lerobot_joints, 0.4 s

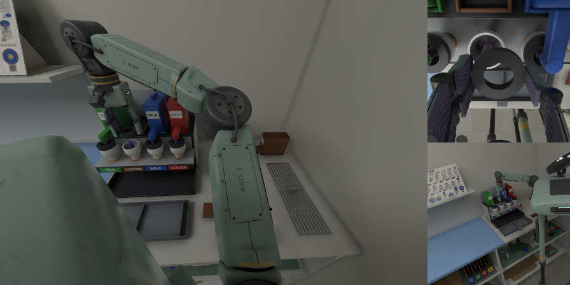R joints -40 119 -79 69 -66 109 -110, 329 546 284, 0 0 -100, 71 -71 0, 57. Torso joints 603. Base. Head 42 38. Camera 220 58 545, 59 53 -62, 67 -74 0
{"j1.pos": -40.0, "j2.pos": 118.7, "j3.pos": -79.5, "j4.pos": 68.6, "j5.pos": -66.0, "j6.pos": 108.9, "j7.pos": -109.6, "grip.pos": 47, "t1.pos": 602.6, "forward.pos": 0.0, "left.pos": 0.0, "turn_left.pos": 0.0, "pan.pos": 42.0, "tilt.pos": 38.0}

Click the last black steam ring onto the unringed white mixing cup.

{"j1.pos": -41.5, "j2.pos": 116.5, "j3.pos": -81.2, "j4.pos": 69.5, "j5.pos": -67.8, "j6.pos": 106.0, "j7.pos": -108.6, "grip.pos": 40, "t1.pos": 602.7, "forward.pos": 0.0, "left.pos": 0.0, "turn_left.pos": 0.0, "pan.pos": 41.9, "tilt.pos": 38.0}
